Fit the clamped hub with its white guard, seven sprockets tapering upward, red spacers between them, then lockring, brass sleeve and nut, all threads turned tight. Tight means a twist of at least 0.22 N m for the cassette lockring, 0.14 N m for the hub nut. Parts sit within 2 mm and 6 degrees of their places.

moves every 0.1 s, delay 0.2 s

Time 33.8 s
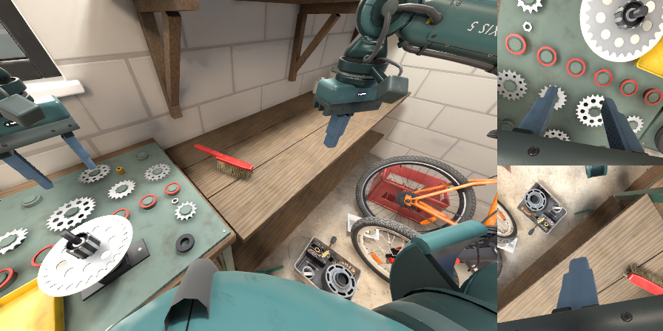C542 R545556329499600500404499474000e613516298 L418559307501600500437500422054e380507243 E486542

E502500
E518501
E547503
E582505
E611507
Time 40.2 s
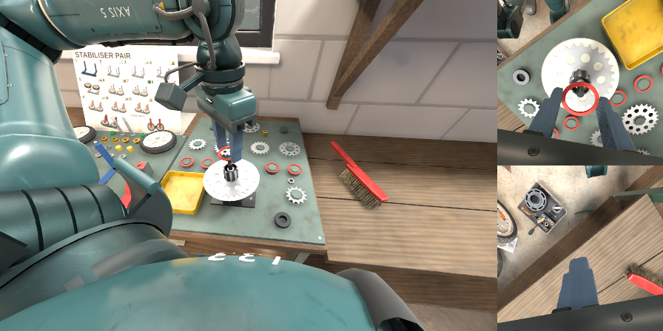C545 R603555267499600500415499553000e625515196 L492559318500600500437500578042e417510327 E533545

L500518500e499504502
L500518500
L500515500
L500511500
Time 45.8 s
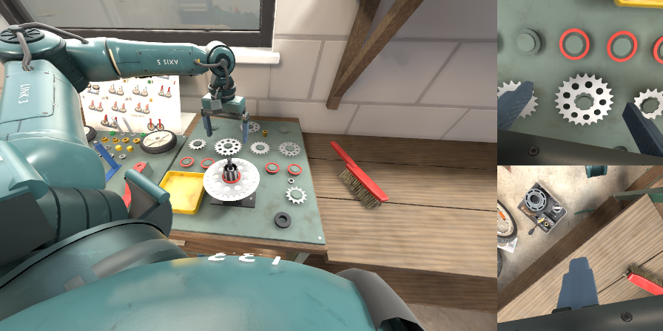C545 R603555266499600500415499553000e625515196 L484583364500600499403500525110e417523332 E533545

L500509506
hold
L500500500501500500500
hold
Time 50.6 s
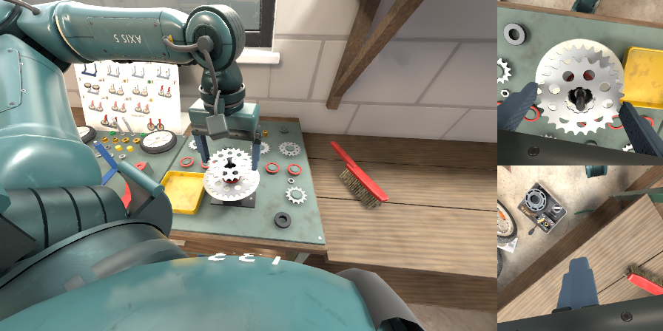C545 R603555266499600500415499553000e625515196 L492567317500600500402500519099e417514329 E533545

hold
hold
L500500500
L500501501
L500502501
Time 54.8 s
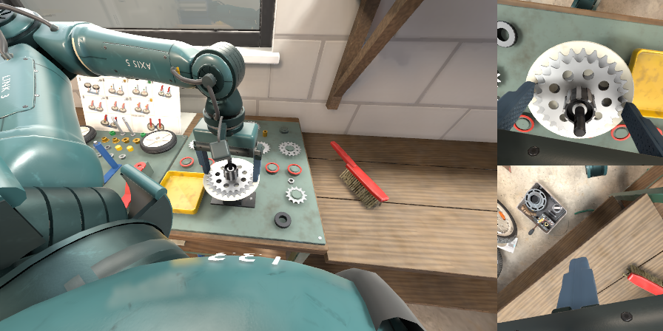C545 R603555266499600500415499553000e625515196 L491575317500600500402500519107e417517330 E533545

L500462502500500500460
L499468508500501500465
L497479517
L494493530500503500500
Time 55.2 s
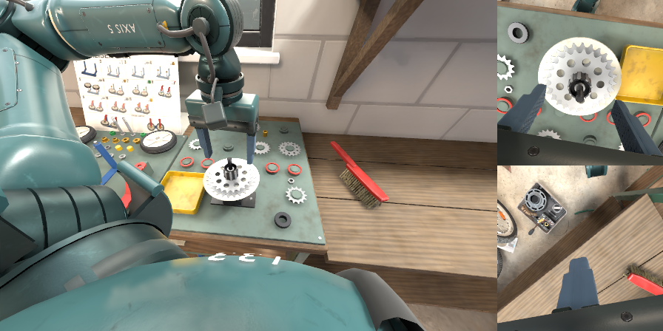C545 R603555267499600500415499553000e625515196 L491561318500600500402500520076e417514328 E533545

L492506540500504500500e493511500
L492520543500505501500
L492531541500506501500
L493541535500507500500
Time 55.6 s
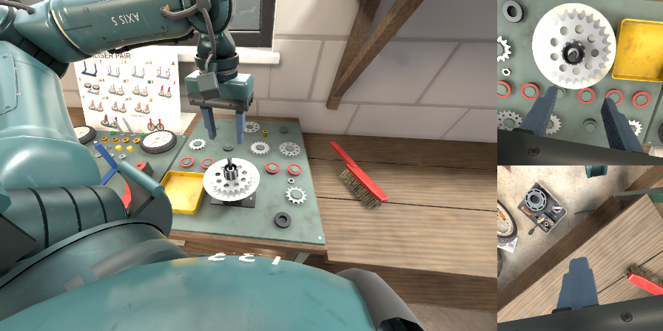C545 R603555267499600500415499553000e625515196 L489560332501600500403501524054e415516328 E533545

L495547528500507500500
L497549519501506500500
L498547512501504500500e500513503
L499538506e501507502
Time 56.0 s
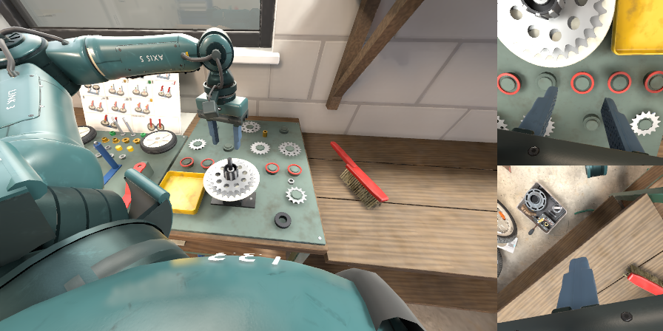C545 R603555266499600500415499553000e625515196 L486577345500600499406500533054e413524329 E533545

L500526502
L500513500
hold
hold
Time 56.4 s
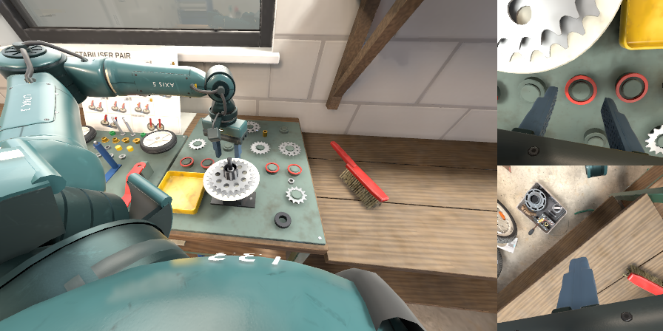C545 R603555266499600500415499553000e625515196 L486591347500600500407500536054e413527330 E533545

L500500500500501500500
hold
hold
L500505501
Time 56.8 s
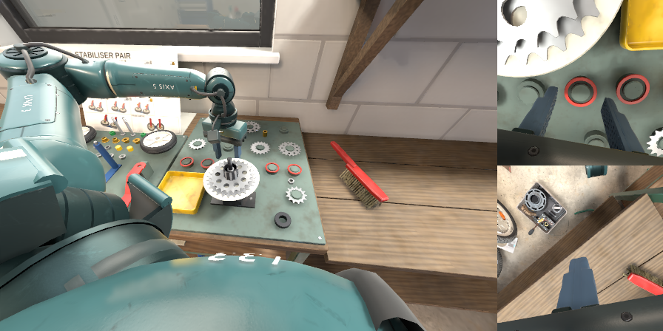C545 R603555266499600500415499553000e625515196 L486591347500600500407500536054e413528330 E533545

L500510502
L500513501
L500513500
L500509500
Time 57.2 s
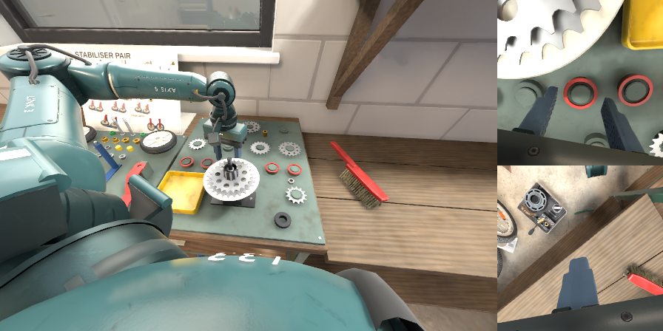C545 R603555266499600500415499553000e625515196 L486594348500600500407500536054e413528331 E533545

L500505500
hold
hold
L500499500500500500478
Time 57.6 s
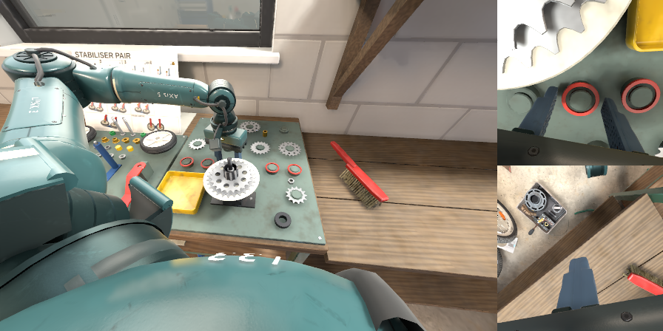C545 R603555266499600500415499553000e625515196 L486597348500600500407500536054e413530331 E533545

hold
hold
hold
hold
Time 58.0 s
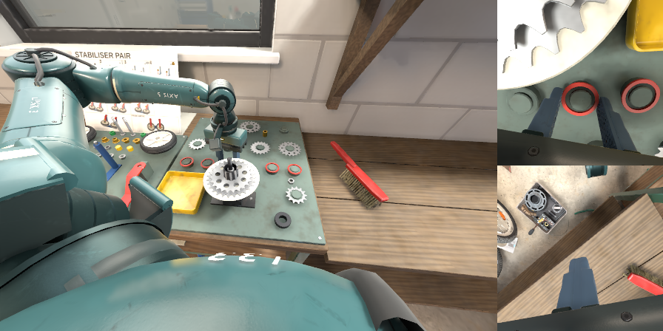C545 R603555266499600500415499553000e625515196 L486597348500600500407500536043e414530331 E533545

L500497500
L500492500
L500484499
L500475497
L501465494
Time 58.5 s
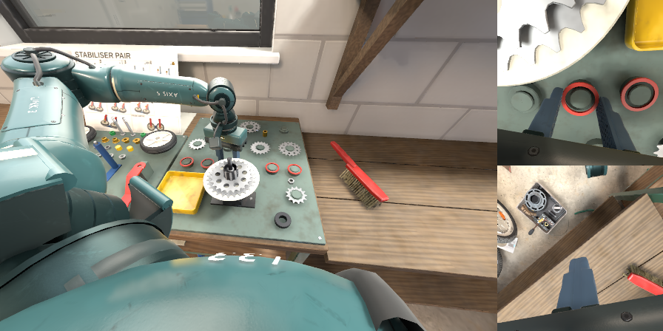C545 R603555266499600500415499553000e625515196 L486596348500600500407500536042e413529331 E533545

L502457490e499486496
L503453485e501483496
L504454480e502483497
L505457474e504484498
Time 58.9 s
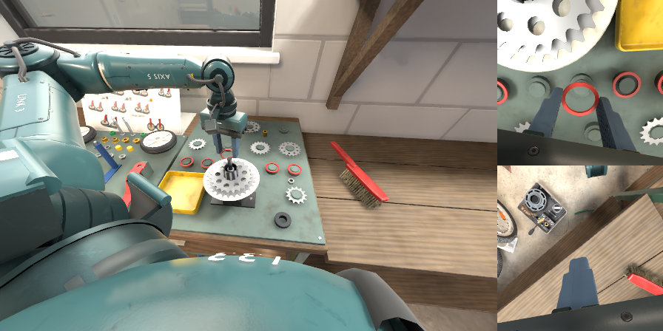C545 R603555266499600500415499553000e625515196 L486582345500600500407500536042e412526329 E533545

L506460470e505481497
L507465465
L507472462
L507485464
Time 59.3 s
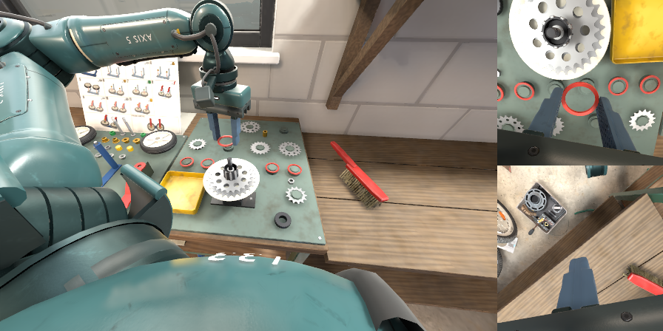C545 R603555267499600500415499553000e625515196 L488563335500600500407500536042e414518328 E533545

L506497470
L504508480
L502512489
L501509496
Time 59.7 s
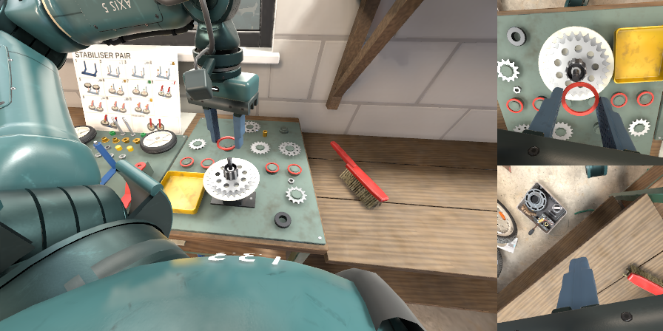C545 R603555267499600500415499553000e625515196 L491556321499600500407499536042e417512328 E533545

hold
hold
hold
L500507500
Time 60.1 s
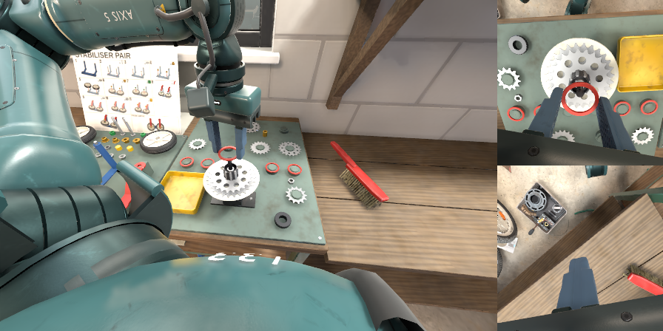C545 R603555267499600500415499553000e625515196 L492559318500600500407500536042e418513328 E533545

L500514500
L500518500
L500518500e498504501
L500515500
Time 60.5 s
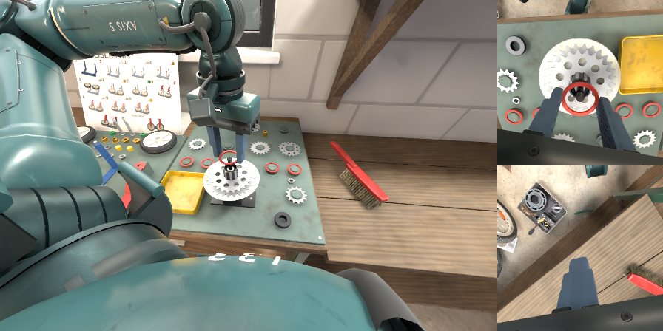C545 R603555266499600500415499553000e625515196 L492563318500600500407500536042e418514329 E533545

L500511500
hold
L500502500
hold
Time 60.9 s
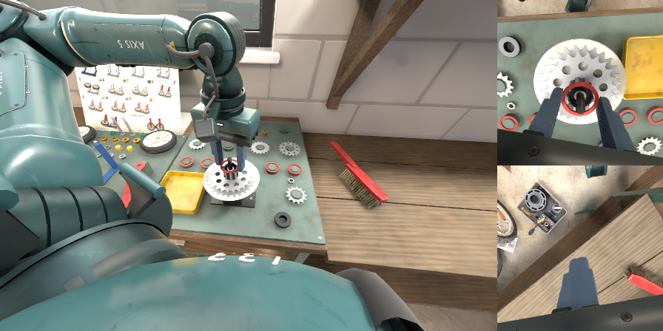C545 R603555266499600500415499553000e625515196 L492569318500600500407500536042e417515329 E533545

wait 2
L500501500
L500502500
L500503500
L500503500
L500504500
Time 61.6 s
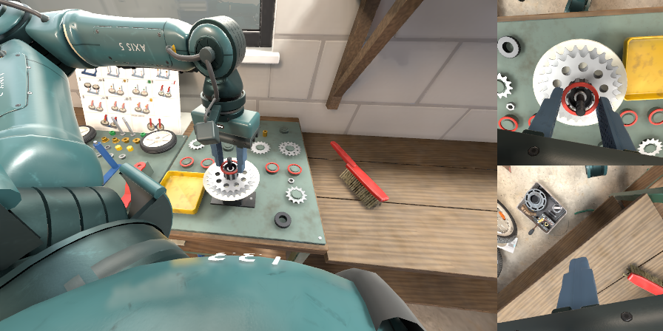C545 R603555266499600500415499553000e625515196 L492569318500600500407500536042e417515329 E533545

L500505500
L500506500
L500506500
L500506500
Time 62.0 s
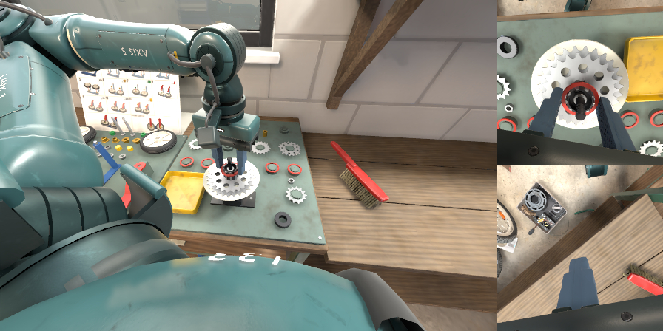C545 R603555266499600500415499553000e625515196 L492571318500600500407500536042e417516330 E533545

L500506500
L500506500
L500506500
L500505500
